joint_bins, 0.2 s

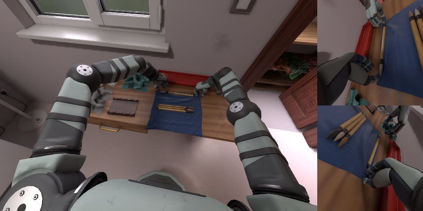R joints 86 4 39 15 23 -65 -105, 654 -157 814, -4 -13 -99, 25 96 -14, 10, tips 13 28 105, 17 50 105, 4 50 105, -11 51 102. L joints 99 19 59 63 32 -15 -78, 646 88 850, -1 3 -100, -72 70 3, 24, tips 12 -21 105, 18 -58 105, 3 -57 105, -10 -58 102. Torso joints 687. Base. Head 10 55. Camera 126 13 1409, 56 10 -82, 17 -98 0

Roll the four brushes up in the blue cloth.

129 128 128 128 129 128 127 37 128 128 128 128 128 128 128 128 128 128 128 128 125 123 141 133 141 153 148 79 128 128 128 128 128 128 128 128 128 128 128 128 127 128 128 128 128 128
